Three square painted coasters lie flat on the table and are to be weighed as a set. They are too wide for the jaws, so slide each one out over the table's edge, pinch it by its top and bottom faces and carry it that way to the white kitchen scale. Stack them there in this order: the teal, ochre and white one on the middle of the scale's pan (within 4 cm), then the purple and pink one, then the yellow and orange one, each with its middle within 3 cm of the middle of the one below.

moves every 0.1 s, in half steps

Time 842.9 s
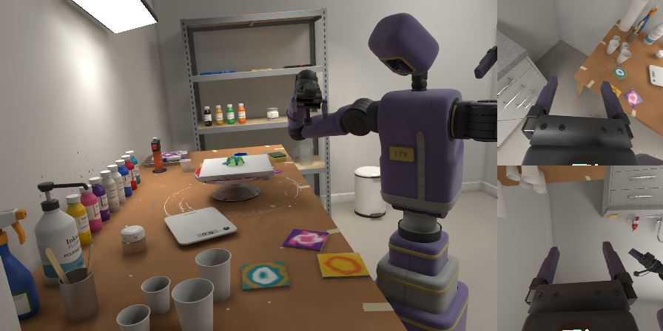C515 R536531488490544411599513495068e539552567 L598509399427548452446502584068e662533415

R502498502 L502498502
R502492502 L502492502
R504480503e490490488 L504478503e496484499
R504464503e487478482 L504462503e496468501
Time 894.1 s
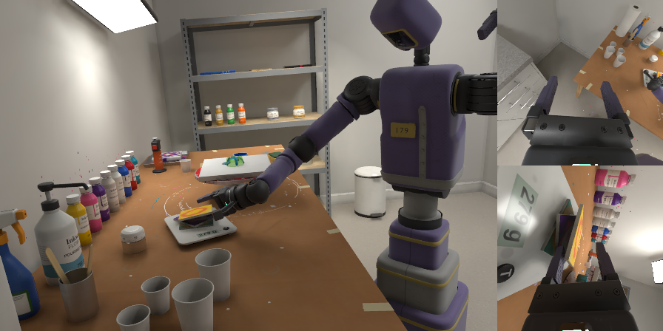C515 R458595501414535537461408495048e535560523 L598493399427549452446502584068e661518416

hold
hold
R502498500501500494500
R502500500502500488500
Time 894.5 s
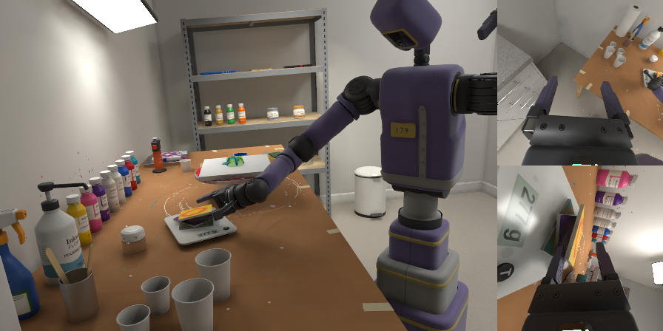C515 R457595501415537538458409495048e535560522 L598493399427549452446502584068e661518416

R502500500503500478500
R504500501503500470500
R512500500503500470500
R522502499505500470500
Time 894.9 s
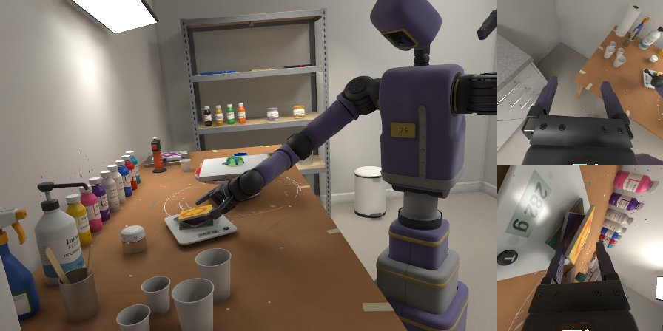C515 R459596500425553539440420493048e533558522 L598493399427549452446502584068e661518416

R533498499505500470500
R537490496502500472500
R538474492500500472500
R536458487498500473507
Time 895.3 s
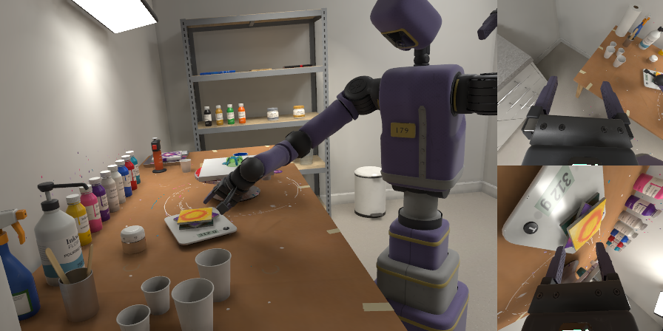C515 R466592498438568539424435491048e532557523 L598493399427549452446502584068e661518416

R534450475487500478500
R536450461476502482507e489480492
R538452451470502485500
R536454449467502489506
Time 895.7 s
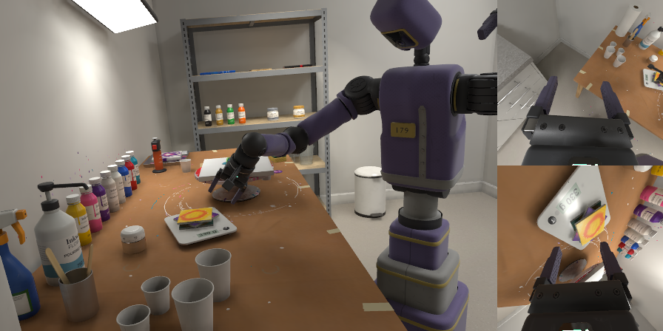C515 R474582489447581526416445502066e530553523 L598493399427549452446502584068e661518416

R537456447467502489500
R534458451469502489500
R526468462477502492500
R518478476485502496500
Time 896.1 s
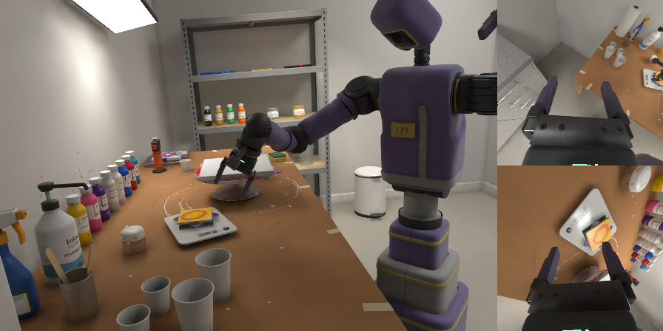C515 R480574479453588510413452513066e530552520 L599493399427549452446502584068e661518416

R510488489
R504496499496500499500
hold
R501500504500500500500
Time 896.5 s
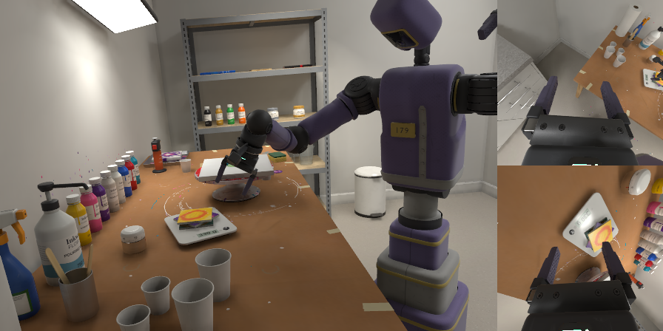C515 R481573478454589507413454515066e530552519 L599493399427549452446502584068e661518416

hold
R502498502
hold
hold
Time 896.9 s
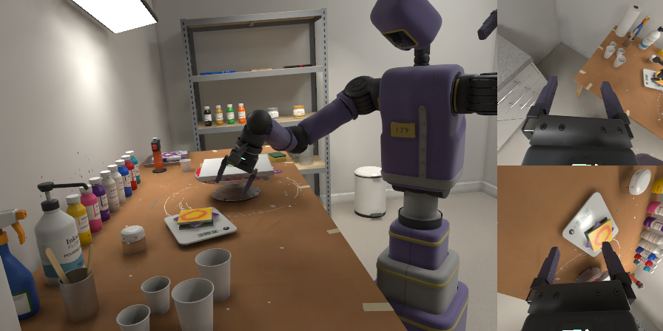C515 R481573478454589508413453514066e530552519 L599493399427549452446502584068e661518416

hold
hold
hold
hold
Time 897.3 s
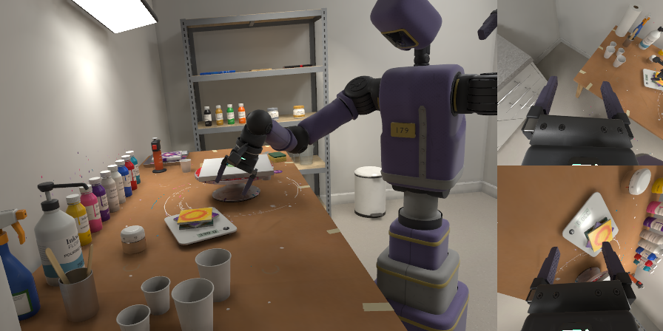C515 R481573478454589508413453514066e530552519 L599493399427549452446502584068e661518416

hold
hold
hold
hold
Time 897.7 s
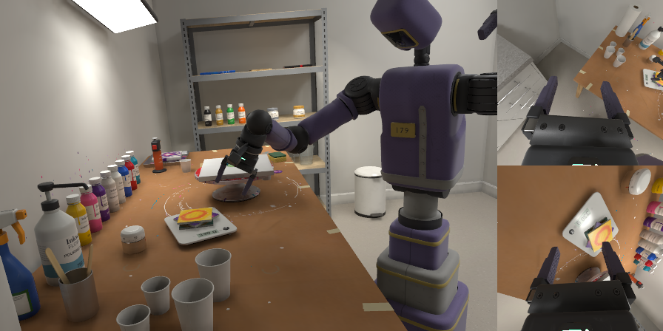C515 R481573478454589508413453514066e530552519 L599493399427549452446502584068e661518416

hold
hold
hold
hold
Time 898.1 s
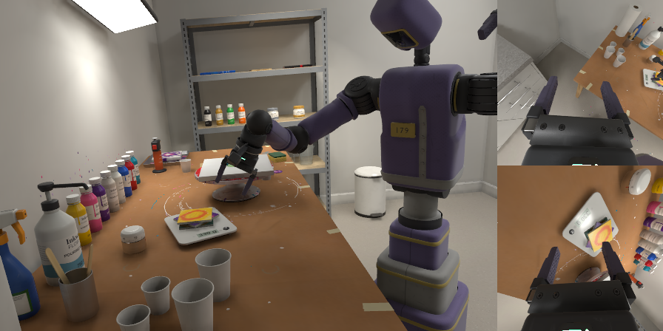C515 R481573478454589508413453514066e530552519 L599493399427549452446502584068e661518416

done
